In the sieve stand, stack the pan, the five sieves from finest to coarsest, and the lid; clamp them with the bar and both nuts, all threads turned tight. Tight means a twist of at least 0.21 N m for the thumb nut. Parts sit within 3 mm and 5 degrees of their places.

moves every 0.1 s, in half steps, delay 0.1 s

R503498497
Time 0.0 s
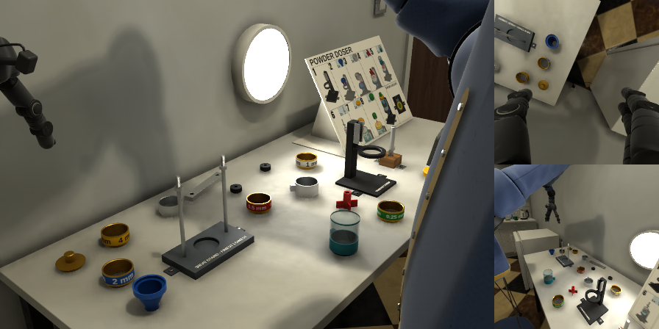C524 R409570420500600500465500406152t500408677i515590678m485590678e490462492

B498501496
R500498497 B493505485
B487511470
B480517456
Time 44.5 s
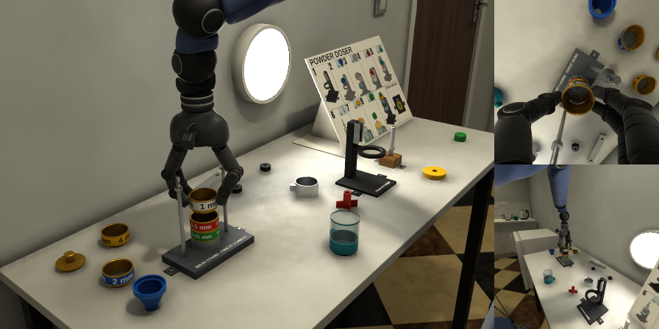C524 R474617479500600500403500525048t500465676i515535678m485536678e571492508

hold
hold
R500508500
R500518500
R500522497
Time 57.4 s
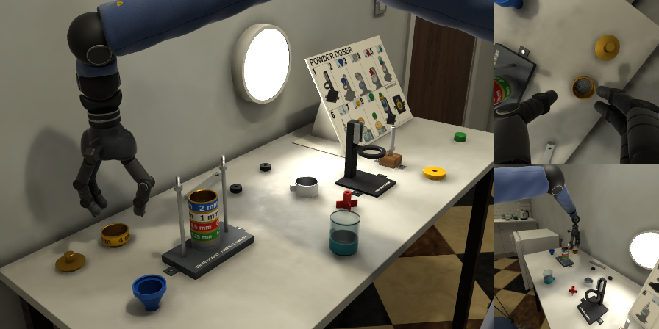C524 R426630489501600499403501525068t500454676i515544678m485544678e530510482

R499522499
hold
R501498499
hold
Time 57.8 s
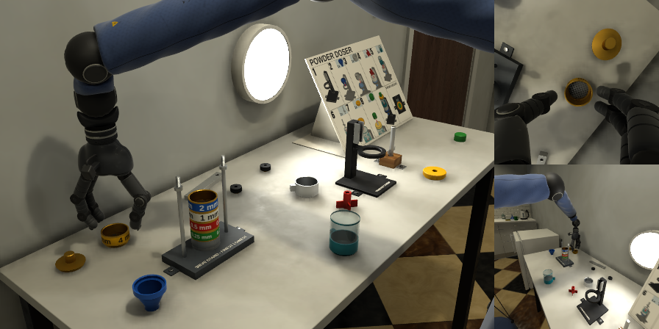C524 R425634489500600500403500525068t500454676i515544678m485544678e530512483

R500500497e491502492
R497508497
R496514499
R499520499
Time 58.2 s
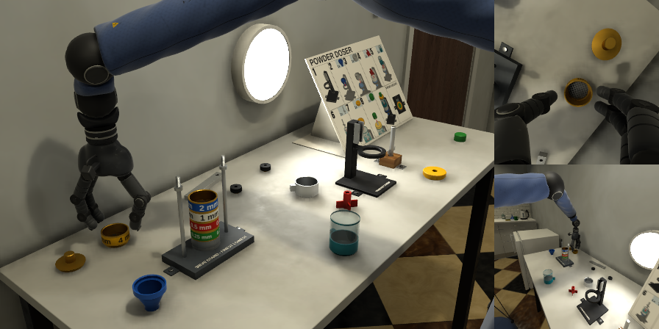C524 R425636489500600500403500525068t500454676i515544678m485544678e529513482

R499520499t500504500i500496500m500496500
R500518497t500512500i500489500m500489500
R501510496t500507499i500495499m500495499
R501504496t500502500i500498500m500498500
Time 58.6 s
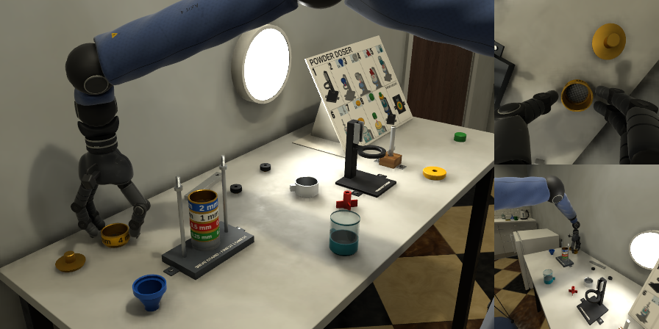C524 R425640490500600500403500525055t500461677i515538678m485538678e529516482

Rt500502500i500499500m500499500
Rt500514498i500489499m500490499
Rt500525493i500481496m500481496
Rt500529490i500477494m500477494
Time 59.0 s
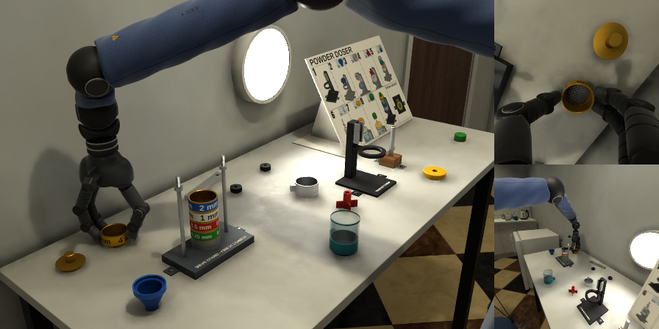C524 R425641490500600500403500525050t500464676i515536678m485536678e529516482

R500496497t500527491i500479495m500479495
R500488497t500525492i500478495
R500478497t500524493i500479495m500480495
R501466499t500523493i500480495m500481495
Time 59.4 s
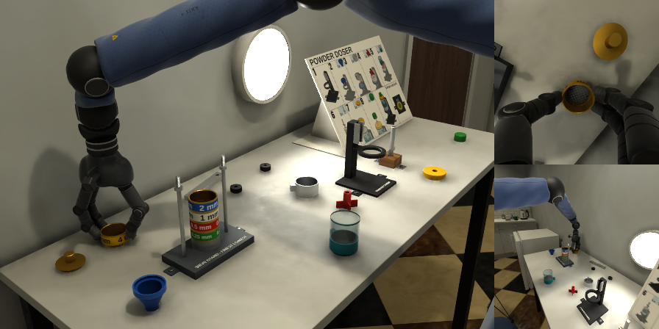C524 R425640490500600500403500525048t500465676i515536678m485536678e529515482

R501460499t500522494i500481496m500482496
R500466497t500521494i500482496
R500476497m500483496
R499484499t500520494i500483496
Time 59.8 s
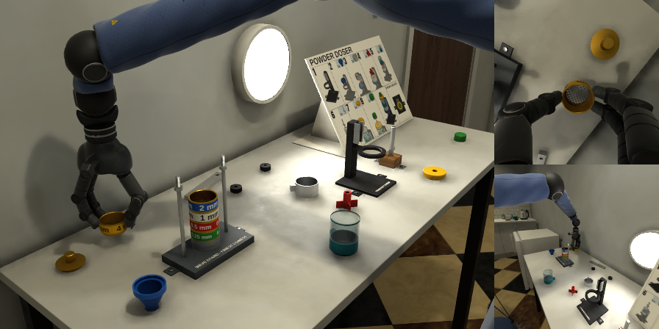C524 R425633489500600500403500525049t500465676i515536678m485536678e530511482

Rm500484496
hold
hold
R508482494
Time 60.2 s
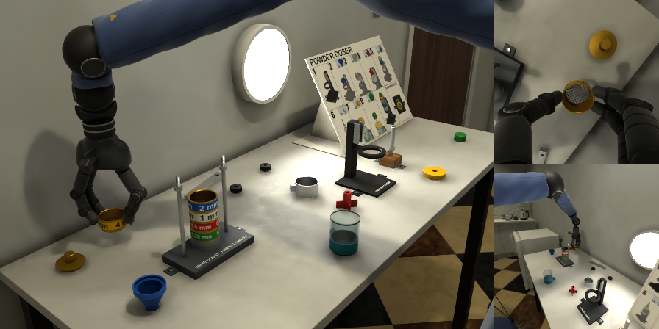C524 R425632490500600500403500525049t500465676i515536678m485536678e530511482

R517462494e511474503
R530432493e526452508
R540412488e537442514
R545400486e544436515
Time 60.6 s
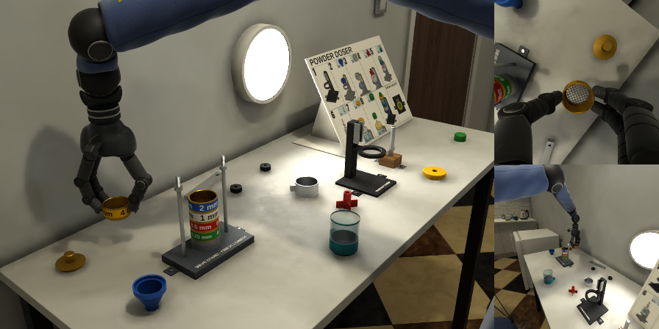C524 R430619488500600501403500525049t500465676i515536678m485536678e537500485

R548400488e545436514
R549402487e545438511
R554404486e550440510
R562412483e558446515
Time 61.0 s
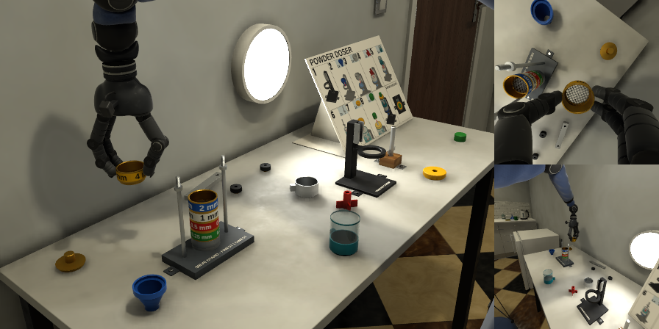C524 R441598486499600501403499525049t500465676i515536678m485536678e549485489

R575422481e565450522
R588444477e574460531
R597468475e578474538
R595502475e571494542
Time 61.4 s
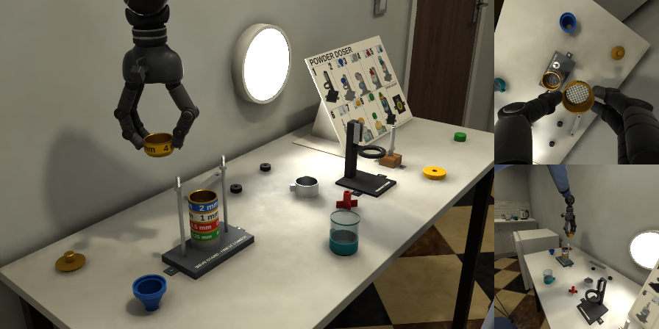C524 R459586482499600501403499525049t500465676i515536678m485536678e566475496

R583534478e555514543
R559564483e530534538
R537580488e509546531
R517572491e497544523
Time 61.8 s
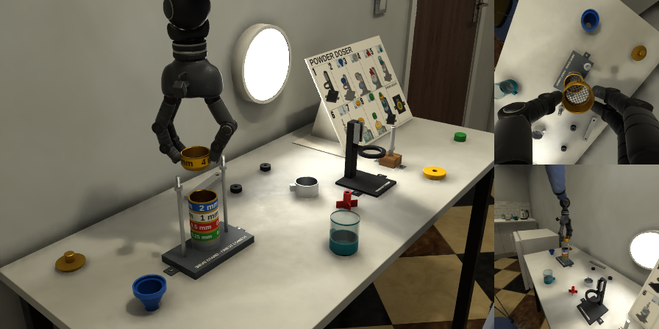C524 R473599479500600501403500525049t500465676i515536678m485536678e574480504

R506546494e492532514
R501522496500502500500e494518509
hold
R501498499500500500500
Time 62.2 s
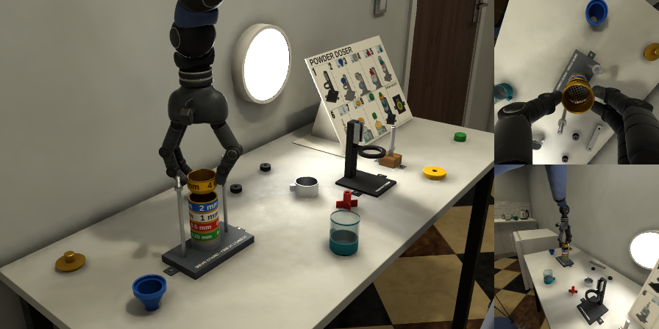C524 R474605479500600500403500526049t500465676i515536678m485536678e574483505

hold
R499500499
R499508499
R500516497
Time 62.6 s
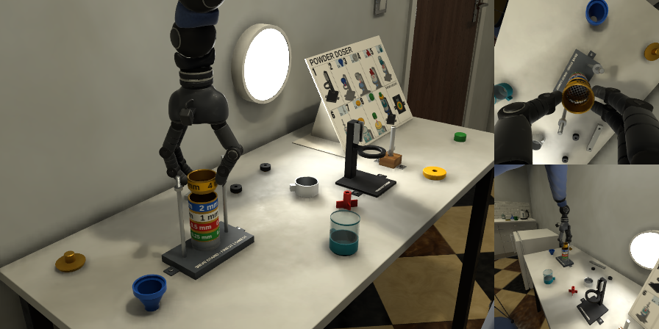C524 R474606479500600500403500526049t500465676i515536678m485536678e573484506

R500518497
R500514497
R500510497
R500508497
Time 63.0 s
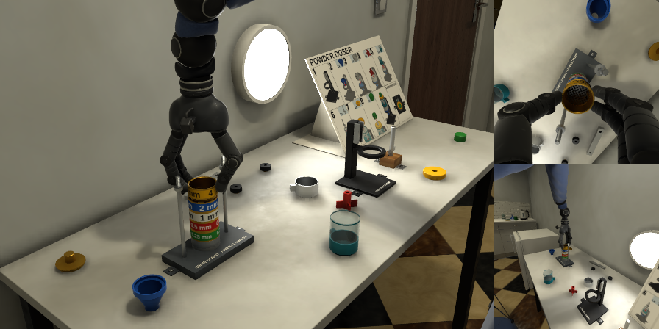C524 R474610479500600500403500526049t500465676i515536678m485536678e573487506

R500508497
R500506497
hold
hold
Rt500510498i500491499m500492499
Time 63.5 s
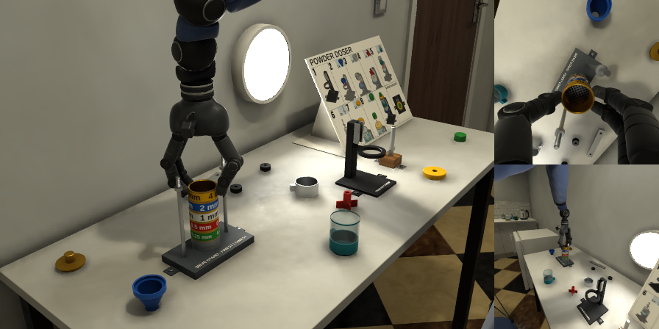C524 R474611479500600500403500526050t500463676i515536678m485536678e572487507

Rt500499500i500499500m500499500
Rt500499500i500501500m500501500
Rt500498500i500503500m500503500
Rt500497500i500504500m500504500
hold
Rt500497500
